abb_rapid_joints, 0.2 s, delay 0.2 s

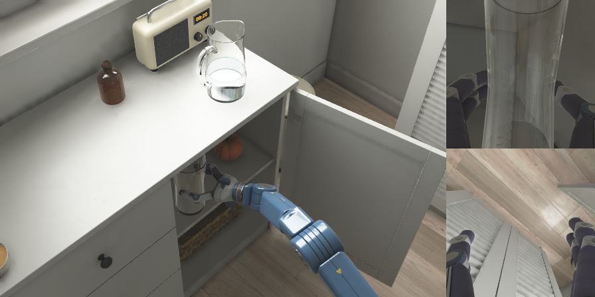R joints 133 0 53 0 -78 -90, 661 -225 602, 0 0 -100, 0 100 0, 126, tips 0 -75 146, 12 74 147, -12 74 147. L joints 122 35 62 -129 -48 37, 680 725 589, 41 89 -18, -91 42 0, 82, tips 0 50 145, 12 -48 146, -12 -49 146. Torso joints 219. Camera -360 626 1879, 67 0 -74, 0 -100 0
T_ROB_R: MoveAbsJ [132.8,0.0,53.5,0.0,-78.4,-90.0], vmax, fine, tool0;
T_ROB_R: g_MoveTo 126.1;
T_ROB_R: Set_thumb [0.0,-74.9,145.6];
T_ROB_R: Set_index [11.5,73.6,146.7];
T_ROB_R: Set_middle [-11.5,73.6,146.7];
T_ROB_L: MoveAbsJ [121.6,35.4,61.5,-129.3,-48.2,36.9], vmax, fine, tool0;
T_ROB_L: g_MoveTo 81.7;
T_ROB_L: Set_thumb [0.0,49.9,145.4];
T_ROB_L: Set_index [11.5,-48.2,146.3];
T_ROB_L: Set_middle [-11.5,-49.4,146.4];
Set_torso [219.0];

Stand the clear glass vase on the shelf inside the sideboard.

T_ROB_R: MoveAbsJ [132.9,0.1,53.6,0.0,-78.3,-90.1], vmax, fine, tool0;
T_ROB_L: MoveAbsJ [110.6,34.7,46.0,-127.5,-36.6,36.6], vmax, fine, tool0;
T_ROB_L: g_MoveTo 66.9;
T_ROB_L: Set_thumb [0.0,9.8,137.5];
T_ROB_L: Set_index [11.5,-17.3,142.3];
T_ROB_L: Set_middle [-11.5,-18.4,142.4];
